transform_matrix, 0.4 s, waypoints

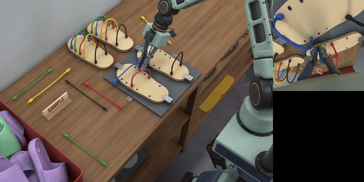R 554 -19 59, 9 45 -89, -98 20 0, 10. Base. Camera -46 761 1191, 38 -46 -80, -77 -63 0
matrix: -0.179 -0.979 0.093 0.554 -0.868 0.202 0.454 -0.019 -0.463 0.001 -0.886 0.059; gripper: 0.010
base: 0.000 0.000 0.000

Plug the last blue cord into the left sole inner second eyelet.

matrix: -0.180 -0.979 0.091 0.553 -0.869 0.202 0.451 -0.019 -0.461 0.002 -0.888 0.047; gripper: 0.000
